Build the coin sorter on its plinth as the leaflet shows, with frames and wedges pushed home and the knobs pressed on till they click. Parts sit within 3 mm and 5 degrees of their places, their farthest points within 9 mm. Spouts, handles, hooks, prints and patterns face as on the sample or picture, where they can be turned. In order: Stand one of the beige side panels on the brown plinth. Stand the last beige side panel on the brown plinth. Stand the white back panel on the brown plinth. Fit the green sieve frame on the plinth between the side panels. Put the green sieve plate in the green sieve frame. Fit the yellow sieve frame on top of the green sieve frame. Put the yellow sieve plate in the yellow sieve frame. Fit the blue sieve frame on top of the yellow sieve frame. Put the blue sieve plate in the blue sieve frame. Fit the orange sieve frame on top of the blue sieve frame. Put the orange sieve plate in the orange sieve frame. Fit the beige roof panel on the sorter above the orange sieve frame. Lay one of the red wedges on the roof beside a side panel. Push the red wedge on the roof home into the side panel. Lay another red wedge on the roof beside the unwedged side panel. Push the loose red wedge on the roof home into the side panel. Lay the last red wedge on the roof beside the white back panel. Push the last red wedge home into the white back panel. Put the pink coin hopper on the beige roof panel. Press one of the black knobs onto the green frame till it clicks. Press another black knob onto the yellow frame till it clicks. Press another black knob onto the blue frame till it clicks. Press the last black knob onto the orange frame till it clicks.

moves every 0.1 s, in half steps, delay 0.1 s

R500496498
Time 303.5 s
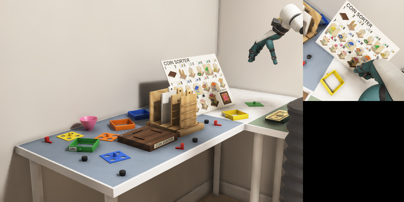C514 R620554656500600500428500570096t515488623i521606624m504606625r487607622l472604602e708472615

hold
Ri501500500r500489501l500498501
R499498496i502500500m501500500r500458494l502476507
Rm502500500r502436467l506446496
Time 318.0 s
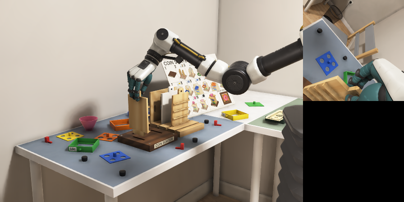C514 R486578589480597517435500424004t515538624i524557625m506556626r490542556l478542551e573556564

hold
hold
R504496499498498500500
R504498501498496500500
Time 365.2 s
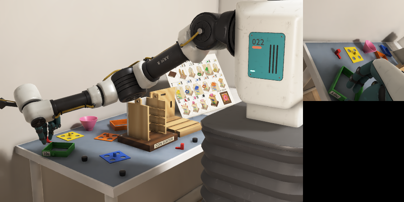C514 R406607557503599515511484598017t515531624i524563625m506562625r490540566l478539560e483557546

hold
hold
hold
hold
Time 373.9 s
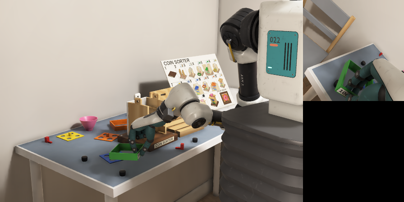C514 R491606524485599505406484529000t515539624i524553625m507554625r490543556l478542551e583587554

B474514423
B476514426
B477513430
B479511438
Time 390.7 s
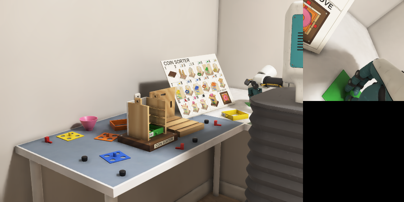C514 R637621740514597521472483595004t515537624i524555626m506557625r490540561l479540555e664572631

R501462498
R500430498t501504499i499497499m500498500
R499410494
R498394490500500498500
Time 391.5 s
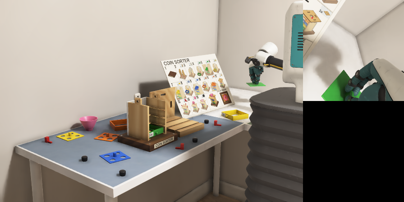C514 R637590738516596521472484595005t515536624i524555626m506557626r490541560l479540554e674564635

R496388491497500497500
R498392490499500496500
R498402490
R498424492500502498500
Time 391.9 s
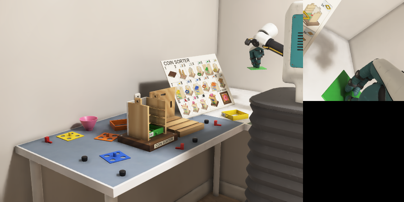C514 R636569737519596519472486595005t515536624i524555626m506557626r490541560l479540554e674557640

R499448494
R499472496498500499500
R499488496
hold
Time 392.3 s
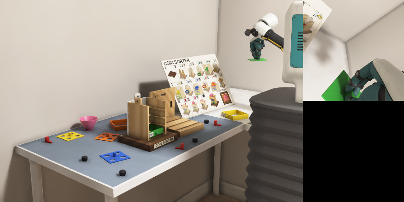C514 R636560736520596518473488595005t515536624i524555626m506557626r490541560l479540554e671553643

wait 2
R499492496
R499478496e502484500
R500462498e500466498
R501446498502500501500e497452497
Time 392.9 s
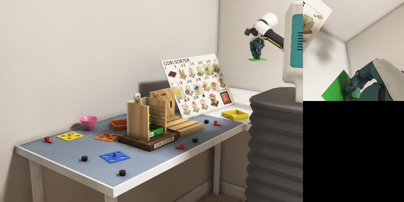C514 R636559736520596518473488595005t515536624i524555626m506557626r490541560l479540554e671553644

R501440496t500505499i500498499m500498499e494450499
R501448496e494456499
R500454498e494458499
R500460498e495460497
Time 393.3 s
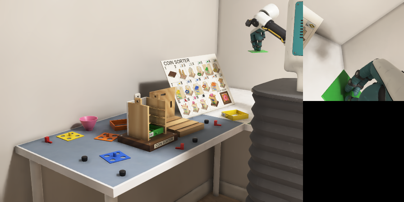C514 R636548736519596519473487595004t514536624i524555626m506557626r490541560l479540554e669543643

R500458498e496458499
R499460496e498458499
R499458496e498458499
R499462496500500498500e500460498
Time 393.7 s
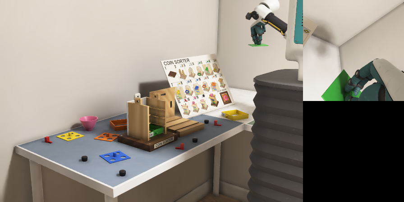C514 R636540736519596519473487595004t514537624i524555626m506557626r490541560l479540554e668535643

R499472496e501464496
hold
hold
hold
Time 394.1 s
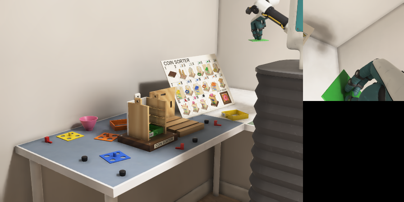C514 R636534736520596519473487595004t514537624i524555626m506557626r490541560l479540554e668528642

hold
hold
hold
B500501503
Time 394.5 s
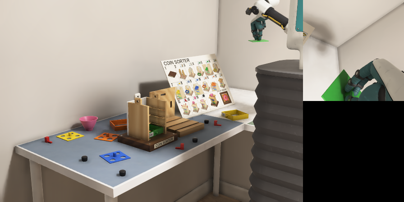C514 R636535736520596518473487595004t514537624i524555626m506557626r490541560l479540554e668529642

B501503510
B501506520
B501510529
B502512537
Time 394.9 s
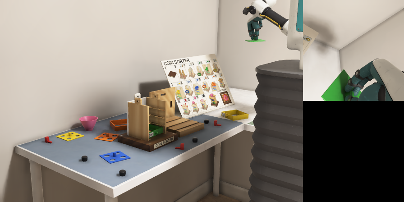C514 R629535736519596519470487594004t514537624i524555626m506557626r490541560l479540554e664529643

B502515545
B502517553
B503519560
B503521566
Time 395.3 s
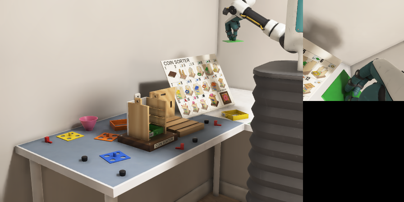C514 R597535730516596522457487589004t514537624i524555626m506557626r490541560l479540554e644529643

B503523572
B503524576
B503525578
B502526579
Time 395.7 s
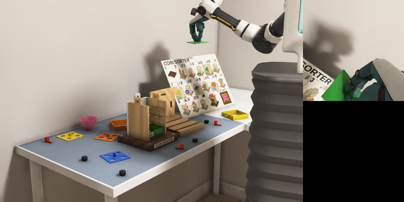C514 R549535713511596524439487578004t514537624i524555626m506557626r490541560l479540554e614529638

B502526581
B503526579
B503525577
B503524576
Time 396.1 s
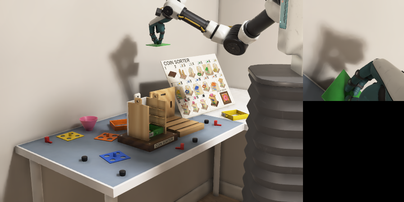C514 R501535681505596527422487561004t514537624i524555626m506557626r490541560l479540554e582529624

B503523572
B503522567
B502520561
B502517554
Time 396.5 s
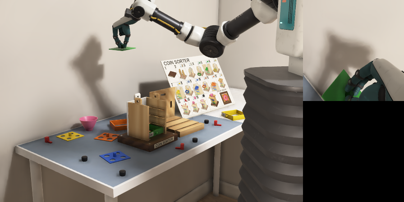C514 R464535643499596527410487542004t514537624i524555626m506557626r490541560l479540554e556529605

B502515547
B502512539
B501510531
B501507521
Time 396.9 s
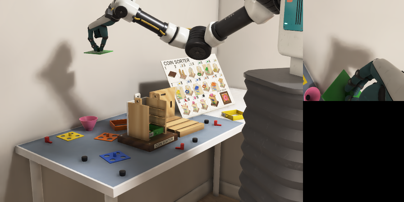C514 R445535613495596527405487529004t514537624i524555626m506557626r490541560l479540554e542529590

B501504512
hold
hold
hold
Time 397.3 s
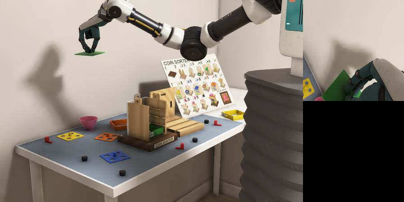C514 R440535604494596527404487524004t514537624i524555626m506557626r490541560l479540554e538529585

hold
hold
R516500488
R530508480502502500500
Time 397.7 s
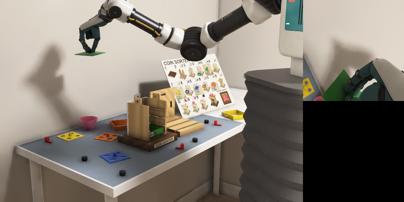C514 R441535604494596526404487524004t514537624i524555626m506557626r490541560l479540554e539529585

R552518469
R568524457502504500500
R582530447504504499500
R585536445504504499500
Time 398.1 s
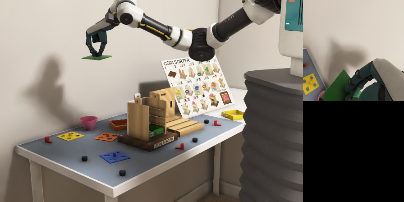C514 R449539599494596528404487526004t514537624i524555626m506557626r490541560l479540554e547530592

R587542444503504497500t501505498i499497499
R586546446501504498500
R584548449502504500500
R582550449502504500500e539436544
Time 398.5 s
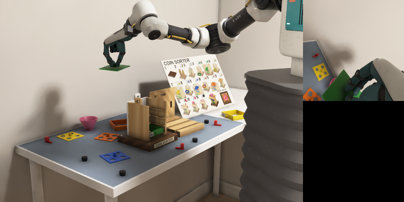C514 R467548588496595531405486528004t515537624i524555626m506557626r490541560l479540554e561524604

R582554449e539496515
R580556454500504498500e555578479
R579558460500504500500
R581560462500504500500
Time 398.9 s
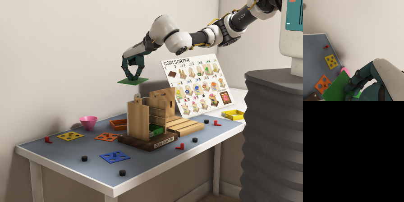C514 R486560578496595532406486531004t515537624i524555626m506557626r490541560l479540554e575530605

R582564464500504500500
R581566468500506500500
R578572473498506500500
R575576480496504501500
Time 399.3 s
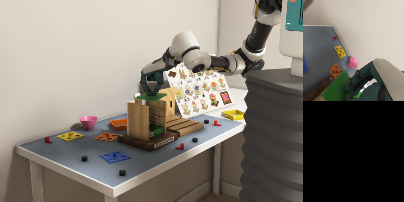C514 R501572573496595532407485533004t515537624i524555626m506557626r490541560l479540554e591549592

R571580489497506503500
R568584500495506503500
R552588512493508504500
R537590526490508502500
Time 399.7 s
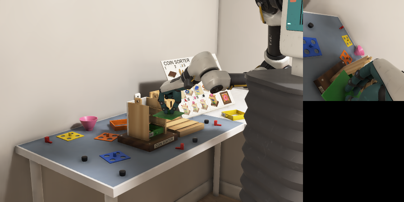C514 R515588571496595530409484537004t515537624i524555626m506557626r490541560l479540554e613554580

R509576539492508502500
R486558544495506503500
R472538538
R471518525
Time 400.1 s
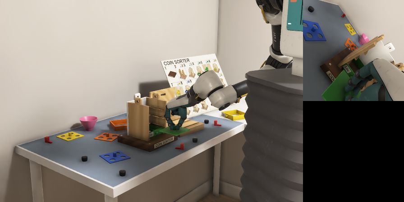C514 R519604578495597525411485543004t515537624i524555626m506557626r490541560l479540554e617548586

R480504513
hold
hold
hold
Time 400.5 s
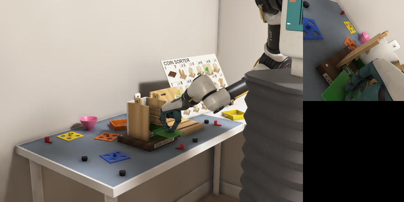C514 R515607582495597524411484543004t515537624i524555626m506557626r490541560l479540554e613547589

hold
hold
R495498497
R495498495
hold
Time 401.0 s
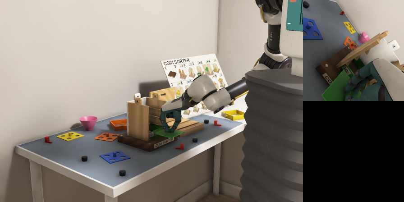C514 R515607582495597524411484543004t515537624i524555626m506557626r490541560l479540554e612548589

hold
R500498498
hold
R498500500
R494502508t500504499
R491502513
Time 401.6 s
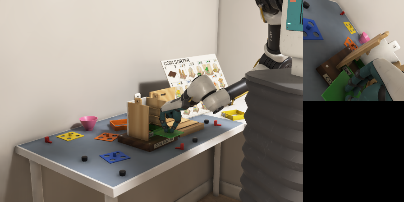C514 R515608582495597524411484543004t515537624i524555626m506557626r490541560l479540554e612548588

R487502513
R488500511
R488498509
R491498506
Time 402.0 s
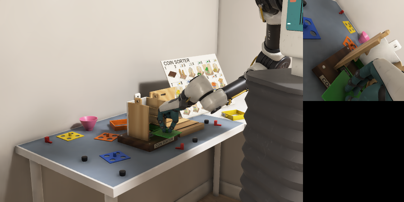C514 R513608585495597524411484543004t514536624i524555625m506557626r490541560l479540554e610546591

hold
hold
hold
R497494497
R497492497498502499500
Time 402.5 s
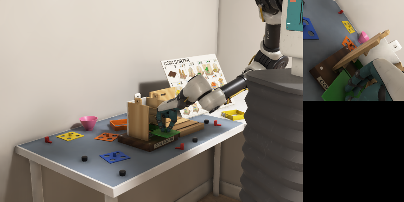C514 R512608586495597524411484543004t514536624i524555625m506557626r490541560l479540554e609545592

R498490499
R498492499500502498500
R494494501500502500500
R491496504
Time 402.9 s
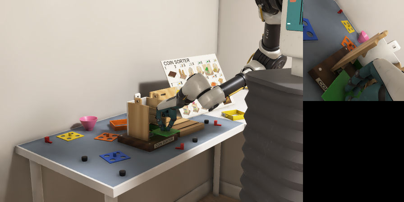C514 R511607586496597523412486545004t514536624i524555625m506557626r490541560l479540554e608544594

R484498510
R479500515
R470500522502500500500
R463498527
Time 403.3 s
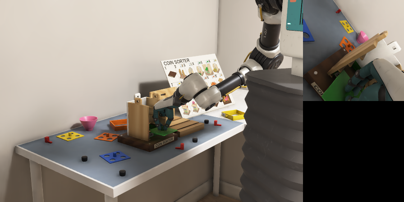C514 R508607589496597523412485545004t514536624i524555625m506557626r490541560l479540554e605543595

R457498533501500498500
R455498535503500497500
R455498534
R460498530
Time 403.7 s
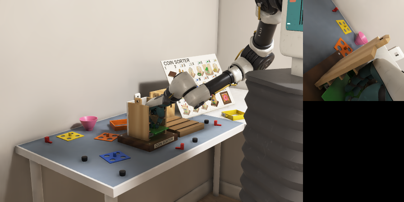C514 R499608596497597525412486545004t514536624i524555625m506557626r490541560l479540554e598542598

R470496522
R481496515502500500500
R489498507
R496500499504500501500
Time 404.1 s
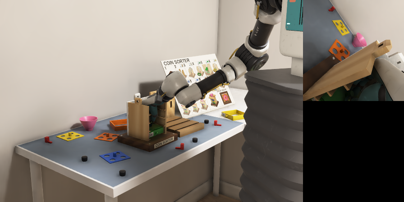C514 R494608601497597525412486545004t514536624i524555625m506557626r490541560l479540554e593542598

R501500496505500503500
R501500496505500503500
R501500496503500503500
R501500494499500502500
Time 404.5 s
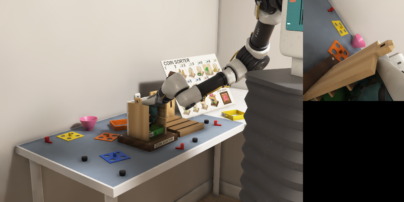C514 R494608601496596528412483544004t514536624i524554625m506557626r490541560l479540554e593544597

R501500494
R500500492499500502500
R500498492
R500498492498500500500
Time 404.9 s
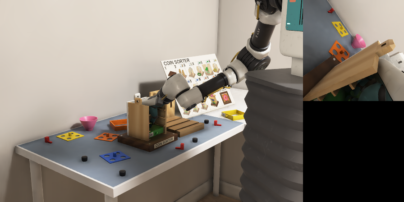C514 R494609600494596527412482544004t514536624i524554625m506557626r490541560l479540554e594545596

R499498496
R500500498498500500500
R498504500498500499500
R498506500498500499500
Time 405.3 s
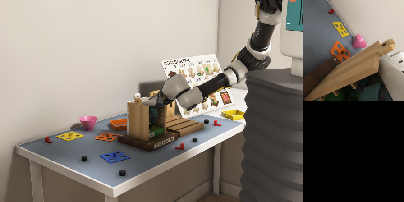C514 R494609599494596526412483545004t514536624i524554625m506557626r490541560l479540554e594545596

R499510502498500499500
R499514502498500499500
R499512502
R500508500500500498500
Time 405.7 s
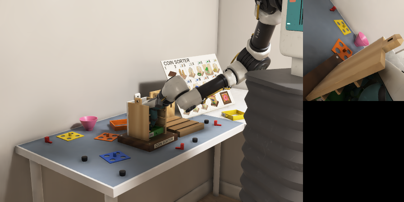C514 R494612600495597524412485545004t514536624i524554625m506557626r490541560l479540554e594545595

R500504498
hold
hold
hold
Ri499498500
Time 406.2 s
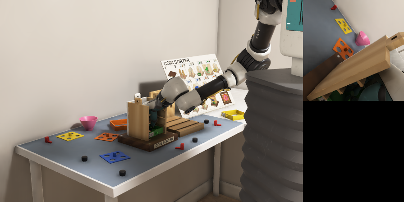C514 R494613600496597524412485545004t514536624i524555626m506557626r490541560l479540554e593546594

Rt500501500i500499500m500499500
Rt500499500i500501500m500501500
Rt500497500i500503500m500503500
Rt500496500i500504500m500504500
Rt500496500
Rm500502500
Rt500496501
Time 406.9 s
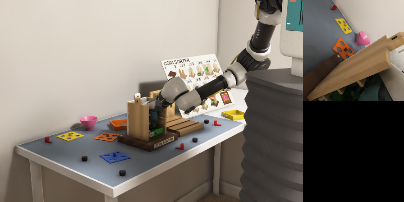C514 R494613600496597524412485545010t514535624i524558626m506561626r490541560l479540554e593546594

R500496498
R500484498t501496501
R501472498t501496501
R508468490t501500500i500503500r500500502l500500502
R518474481t500502500l500499503
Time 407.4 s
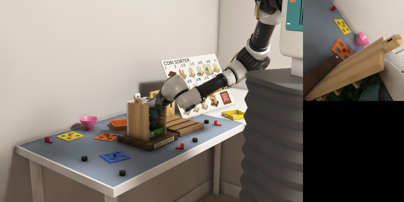C514 R494610600496597524412485545015t514531624i524559626m506561626r490541560l479540554e593544596

R537482464l500499504
R554490450t500501500r500500502
R566494441
R566494441r500500502l501500501
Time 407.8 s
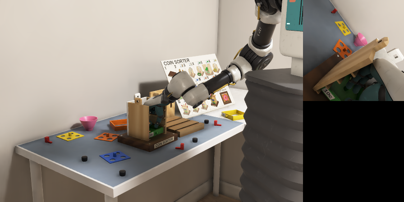C514 R501607594496597524412485545014t514532624i524562626m506561626r490541562l478539558e598542598

R552496451r500500502l501500501
R535496465t501500500
R516498482
Rr500499501
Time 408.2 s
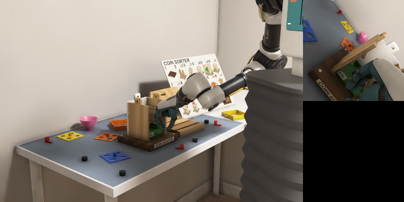C514 R512606585496597524412485545015t514532625i524562626m506561626r490541565l479539559e608546592

R500498498
hold
hold
R506500492501506498500t500499500i500501500m500501500
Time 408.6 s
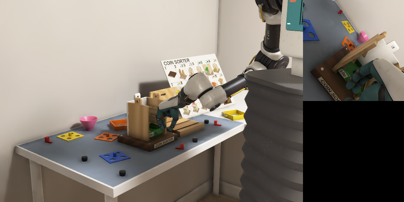C514 R513606584496597524412485545015t515532625i524562626m506561626r490540566l479539559e609546592

R516504488501514496500
R528506479502522493500
R537508473502528489500
R546510468503534487500
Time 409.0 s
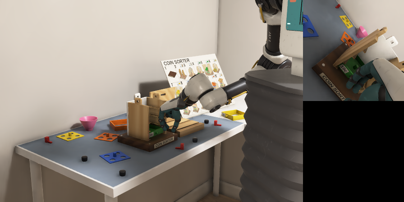C514 R517608582502597525417488555016t515531625i524562626m506562626r490540566l479539559e612553581

R550512467503536487500
R553516471503538487500
R555516479501538487500
R559518490499538488500
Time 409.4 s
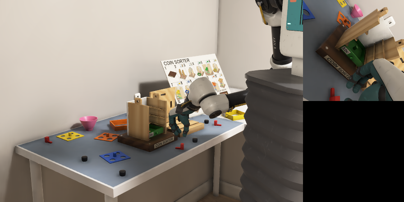C514 R527610576515596524430493571016t515531625i524563626m506562626r490540566l479539559e614560568

R564520501500538490500
R570520508500540490500
R570520510500540490500
R569520514500538492500
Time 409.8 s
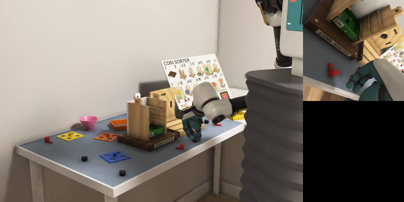C514 R541614576528594517452498588016t515531625i524563626m506562626r490540566l479539559e617561563

R569520522500540492500
R567516531500540492500
R568514541500540492500
R565514548500538492500
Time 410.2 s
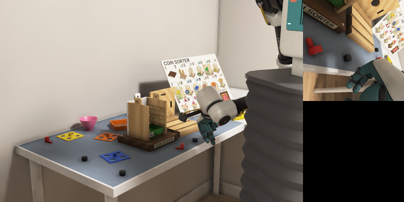C514 R555619580537593508479500598016t515531625i524563626m506562626r490540566l479539559e620558568

R564512551502538491500
R559508558504540491500
R557504565506540492500
R552500572508538492500
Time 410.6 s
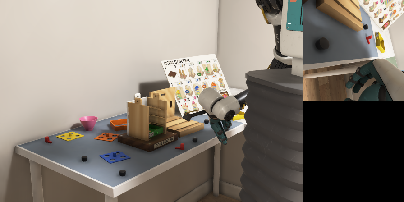C514 R569622591542591498506500600016t515531625i524563626m506562626r490540566l479539559e620549583

R549498577508538492500
R542494582510538491500
R540490589513538493500
R533486595515538492500
